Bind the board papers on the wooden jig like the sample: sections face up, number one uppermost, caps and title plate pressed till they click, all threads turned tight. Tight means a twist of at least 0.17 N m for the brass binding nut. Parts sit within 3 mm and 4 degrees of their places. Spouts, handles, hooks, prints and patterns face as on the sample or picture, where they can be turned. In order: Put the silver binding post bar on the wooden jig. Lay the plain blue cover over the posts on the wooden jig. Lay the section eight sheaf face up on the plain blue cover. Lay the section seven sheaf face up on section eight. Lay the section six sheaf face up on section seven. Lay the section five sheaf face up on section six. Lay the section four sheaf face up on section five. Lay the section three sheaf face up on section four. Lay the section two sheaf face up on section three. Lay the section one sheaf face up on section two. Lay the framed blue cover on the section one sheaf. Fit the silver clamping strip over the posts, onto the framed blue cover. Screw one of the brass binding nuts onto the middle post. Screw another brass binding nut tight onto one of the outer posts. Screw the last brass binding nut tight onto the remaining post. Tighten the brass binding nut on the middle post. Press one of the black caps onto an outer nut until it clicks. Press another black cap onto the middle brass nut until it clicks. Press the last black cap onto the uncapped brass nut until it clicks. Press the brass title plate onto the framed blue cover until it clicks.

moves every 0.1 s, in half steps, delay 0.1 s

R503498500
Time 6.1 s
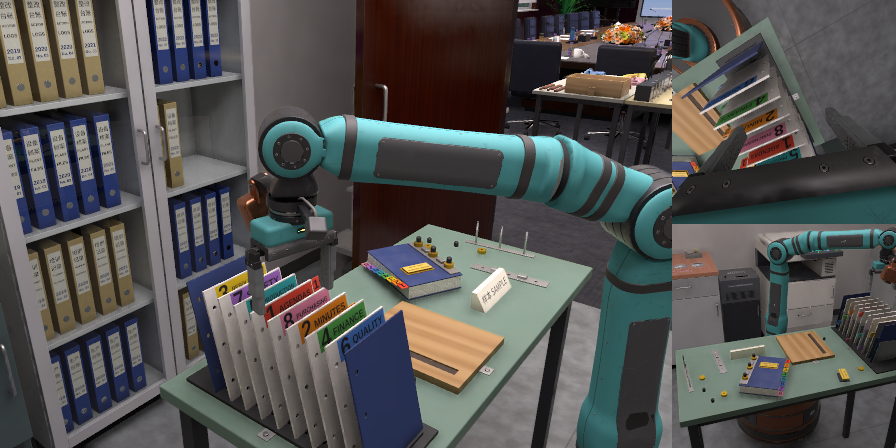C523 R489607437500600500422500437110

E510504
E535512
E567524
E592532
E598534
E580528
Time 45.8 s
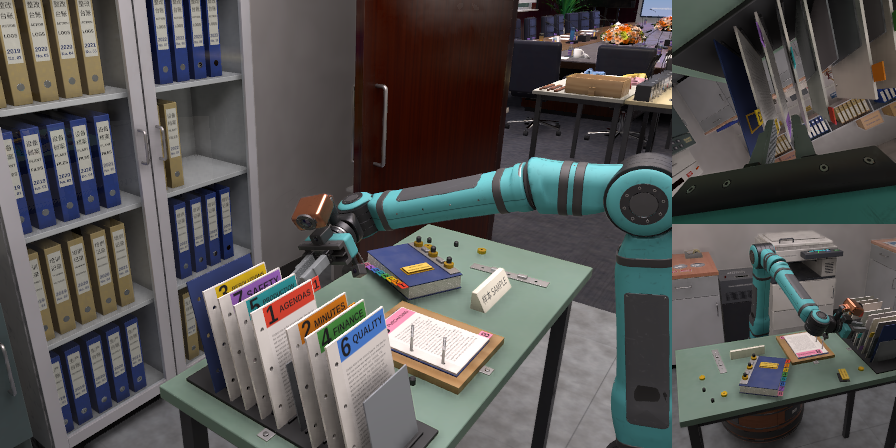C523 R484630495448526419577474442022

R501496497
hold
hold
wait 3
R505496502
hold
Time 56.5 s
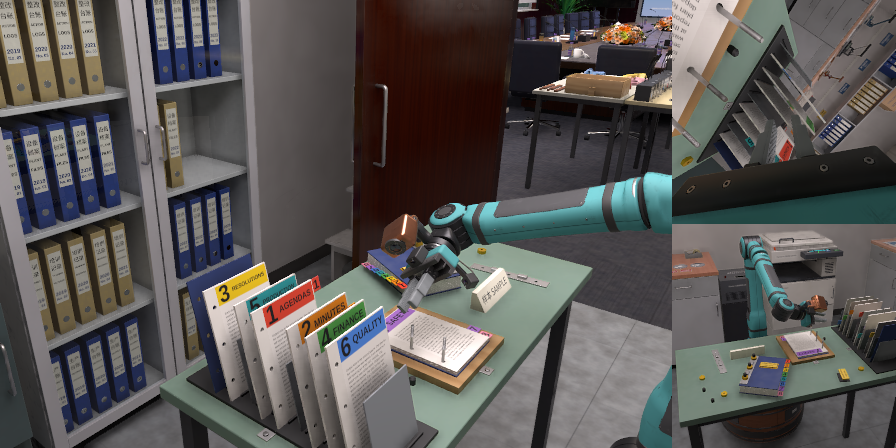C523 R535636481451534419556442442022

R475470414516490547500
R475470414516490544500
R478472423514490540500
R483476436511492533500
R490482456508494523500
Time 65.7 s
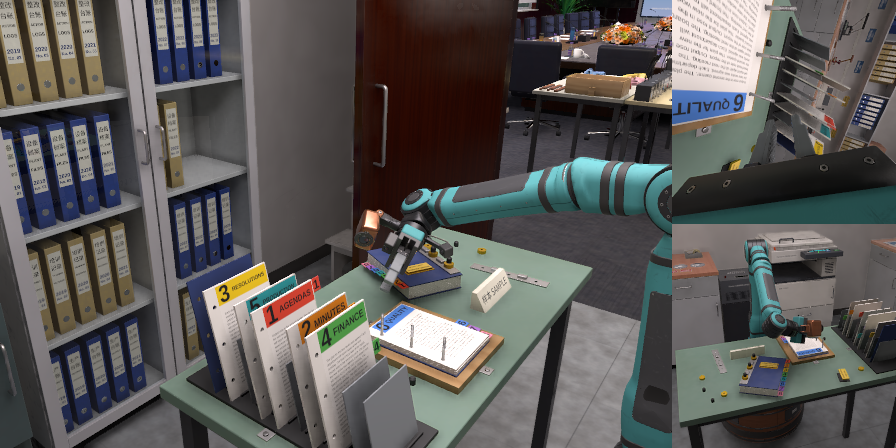C523 R526642513458539418526419448022

R424470447515490548500
R424472446516490549500
R423472447517490548500
R425470447517490548500
R424470446517490547500
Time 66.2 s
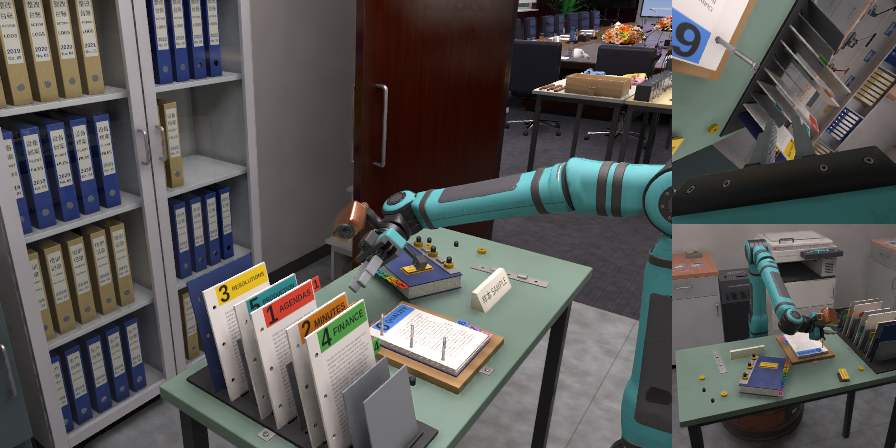C523 R510637502452534419554439442022

R425470447515490548500
R426470448516490547500
R432470450515490545500
R443474457513492539500
R457480467510494531500
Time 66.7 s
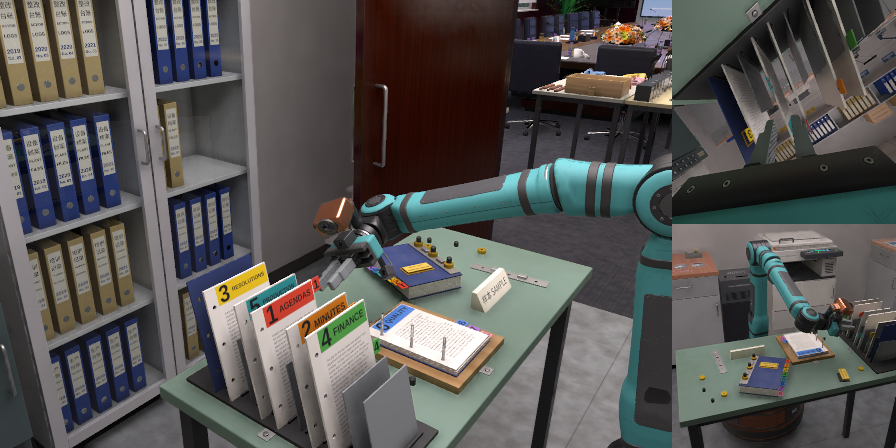C523 R495632492448528419573465441022

R474486480
R488490490503498510500
hold
hold
hold
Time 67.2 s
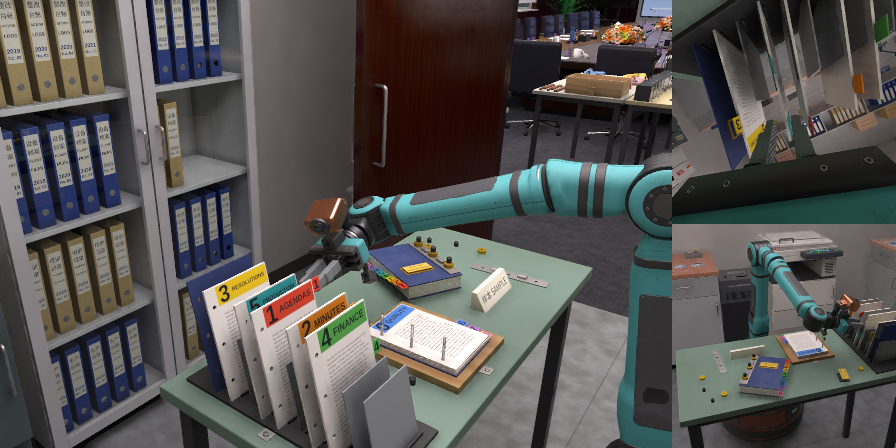C523 R490630489447525419578476442022

hold
hold
R505498502
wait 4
R494502483
R481506467
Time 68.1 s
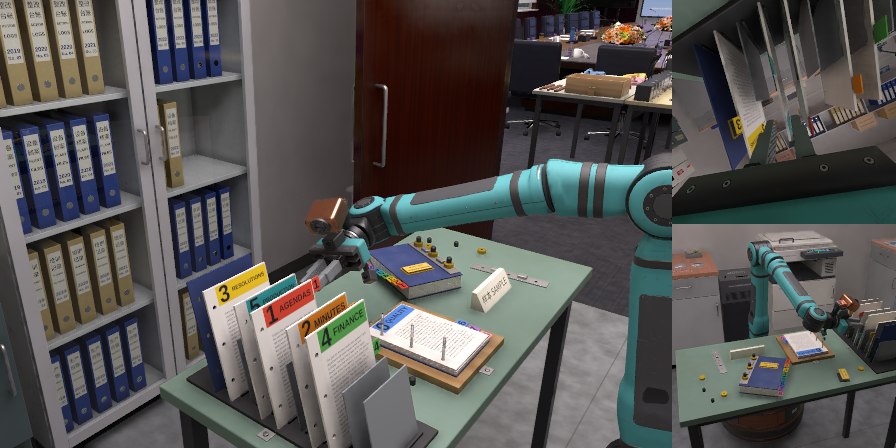C523 R491630489447525419578476442022

R470510450
R465512444
R469512446
R472510453
R483506470
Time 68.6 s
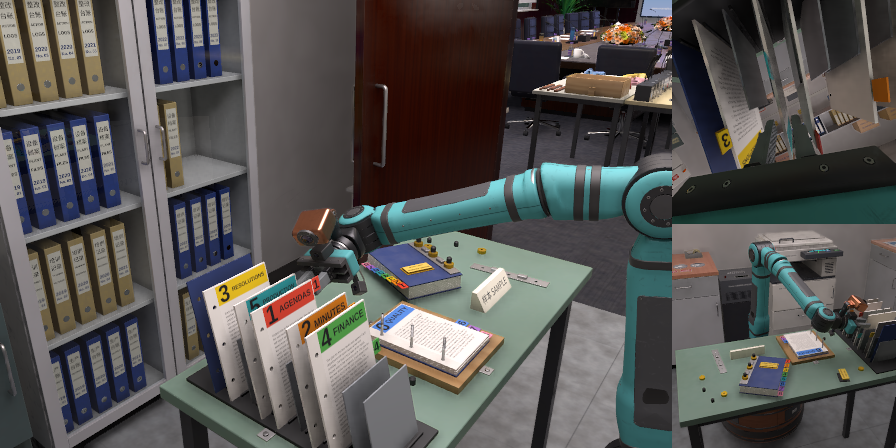C523 R484633479447525419578476442022

R492502484
hold
R504498498500500500478
hold
hold
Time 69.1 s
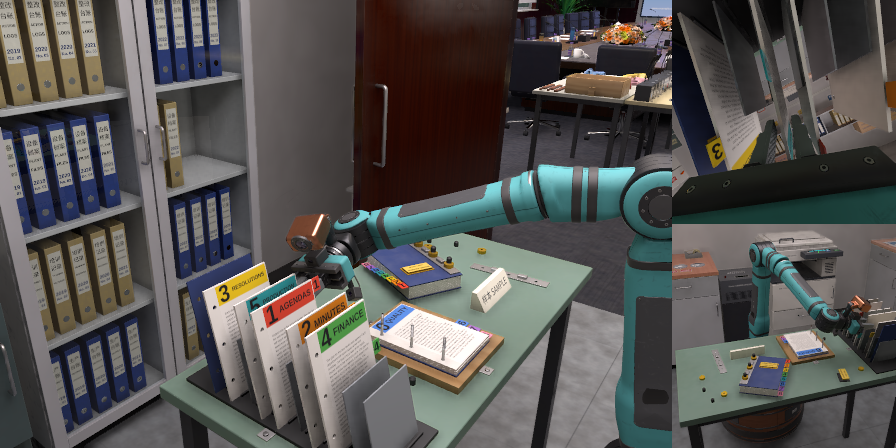C523 R483633477447525419578475442004

hold
R504494503
R508478516
R517458534
R534440563
R551430589
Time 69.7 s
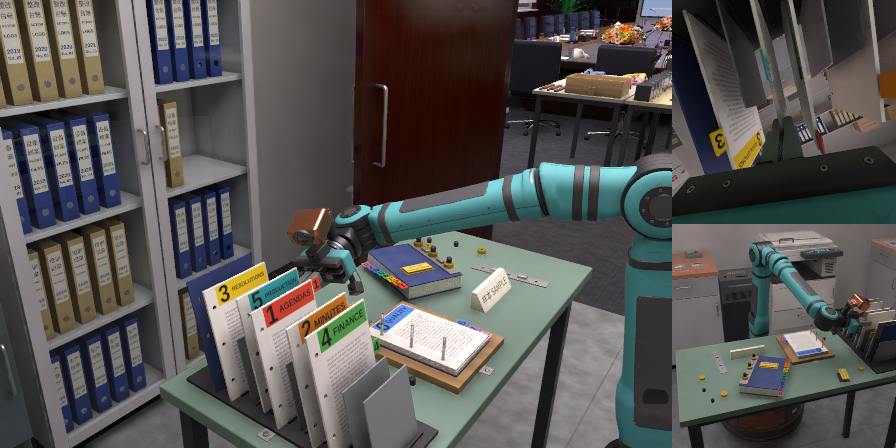C523 R485629481448525419578475442004

R564426606
R570424613
R570424613
R570426613
R573430613499500498500
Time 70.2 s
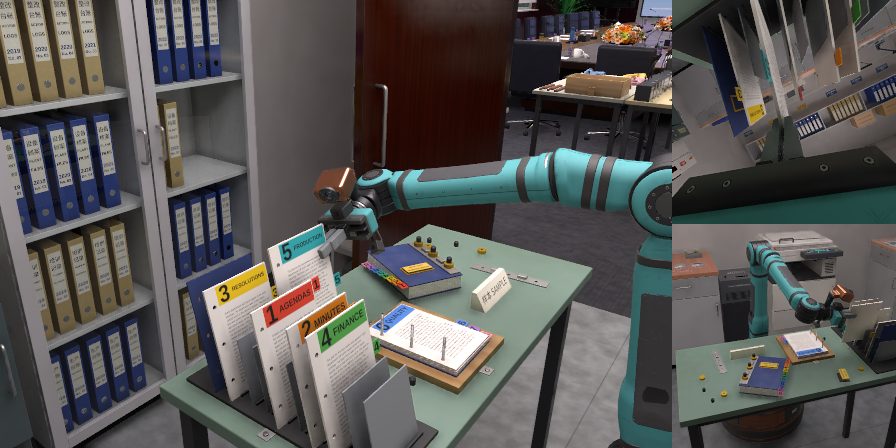C523 R497615503447525419578476442004

R575436610495502494500
R574464586489502483500
R569496557483504471500
R564524528477504460500
R558538513475506456500
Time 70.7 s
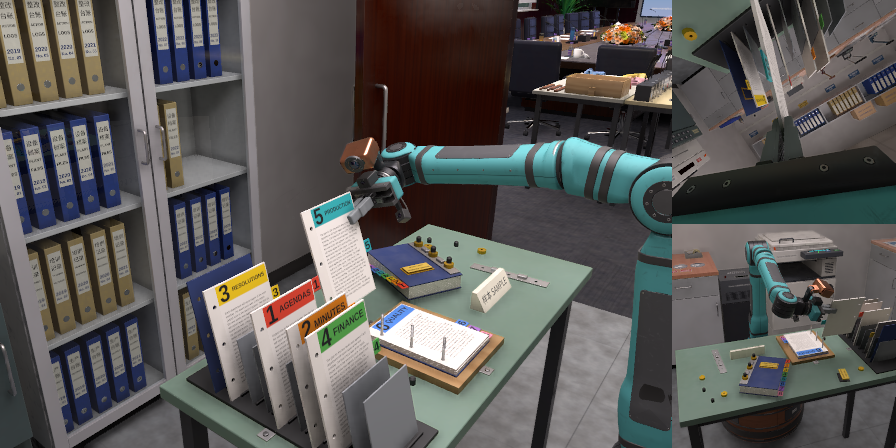C523 R511609519449526418572461443004

R557544506476506454500
R556546504476506454500
R555546504475504454500
R555544504475504455500
R555544503476504454500
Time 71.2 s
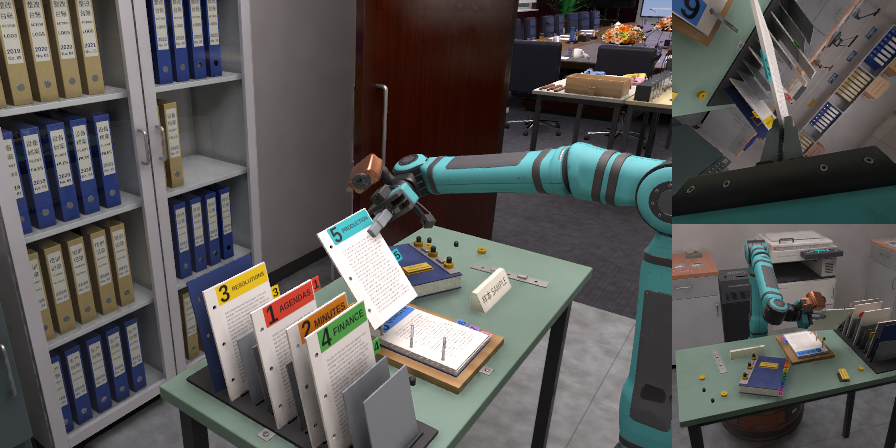C523 R522619520454527415553432450004

R555544503476506454500
R555544503476506454500
R554544505476506456500
R554544504477504456500
R555544505476504456500
